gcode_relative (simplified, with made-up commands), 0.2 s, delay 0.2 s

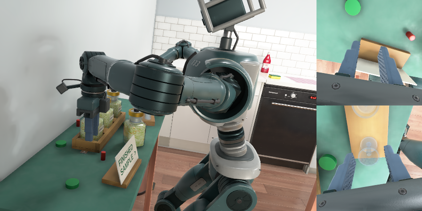R 302 -240 76, 0 0 -100, -93 -37 0, 46. L 393 273 151, 0 0 -100, 0 -100 0, 30. Base. Camera 145 936 485, 9 -95 -31, -98 -13 11

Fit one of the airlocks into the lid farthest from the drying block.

T1 G91 G1 X0.2 Y0.1 Z-4.7
